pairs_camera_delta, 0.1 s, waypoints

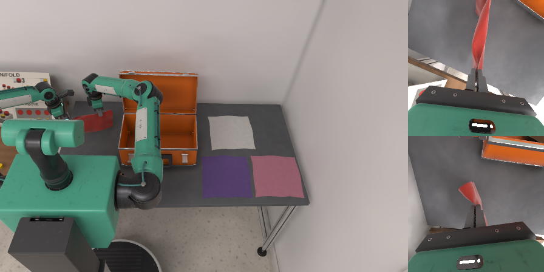R -543 -119 1579, -8 63 77, 34 74 -58, 2. L -693 -81 1535, 14 58 80, 34 73 -59, 4. Base. Camera 1329, 8 -64 -77

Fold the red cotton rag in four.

R: position x=+6 y=+5 z=-1 rotation rx=-1.1 ry=+7.3 rz=+8.6 grip=-2 | L: position x=+0 y=-19 z=+16 rotation rx=-0.6 ry=+6.9 rz=+8.8 grip=+2
